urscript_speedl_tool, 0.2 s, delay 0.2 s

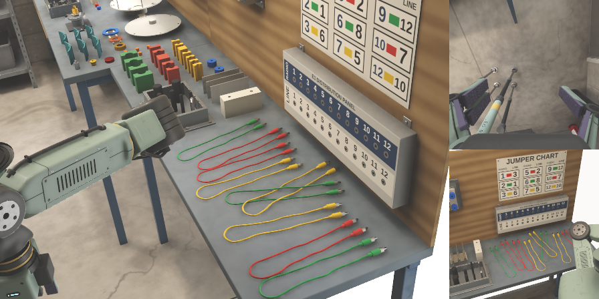R -353 689 553, 0 100 0, 16 0 -99, 120. Base. Camera 829, -5 56 83, 100 9 0

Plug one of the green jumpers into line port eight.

speedl(in_tool([0.167, -0.078, -0.010, 0.00, 0.04, 0.04]), a=5)
rq_move(88)
set_base([0.000, 0.000, 0.00])
